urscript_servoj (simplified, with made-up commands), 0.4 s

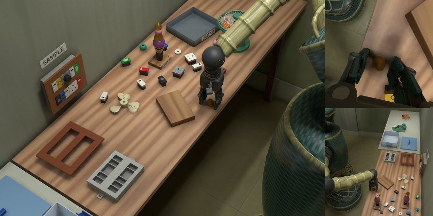R joints 124 49 38 128 93 58 -30, 570 -238 24, 0 0 -100, 99 14 0, 52. Torso joints 530. Camera -86 901 1396, 42 -53 -73, -80 -60 -3
servoj([2.1693, 0.8564, 0.6607, 2.2352, 1.6231, 1.0069, -0.5215])
rq_move(136)
set_torso([0.530])

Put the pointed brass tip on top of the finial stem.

servoj([2.1656, 0.8564, 0.6587, 2.2345, 1.6178, 1.0027, -0.5199])
